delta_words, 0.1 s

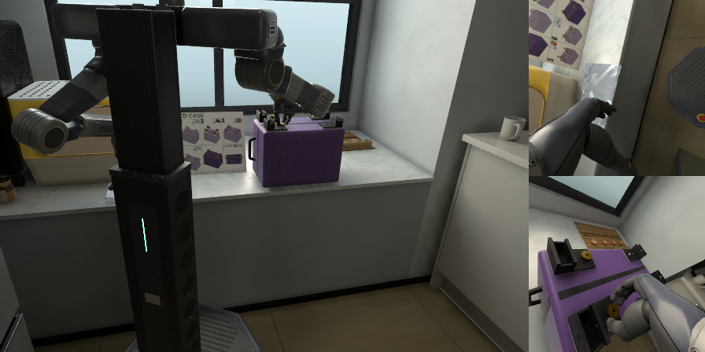R 88 426 1510, 1 100 1, 66 -1 75, 29, tips 14 25 124, 24 68 125, 6 68 125, -10 41 60, -22 40 54. L -485 579 1150, -38 86 -34, -23 -44 -87, 96, tips 15 12 123, 21 -106 124, 4 -106 125, -13 -107 122, -28 -104 102. Base. Camera 1392, 1 41 91, 100 -3 0

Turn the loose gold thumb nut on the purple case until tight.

R left 1 down 2 near 1 ccw 22 open 1t500500500i500500500m500499500r500500502l501500502 L right 0 tipaway 0 B500500500
